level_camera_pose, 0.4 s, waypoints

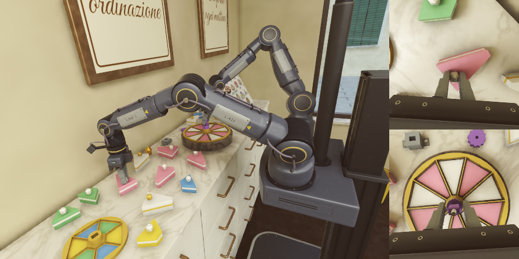R 27 400 1073, -30 94 17, 48 0 88, 34. L -311 459 667, 0 100 0, -6 0 100, 18. Base. Camera 516, -3 38 92, 100 8 0
R507600518470594517548500588034 L422615417500600500494500600018 B500500500

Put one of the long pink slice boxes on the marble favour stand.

R508590519470594516547499588034 L428606422499600499501501600014
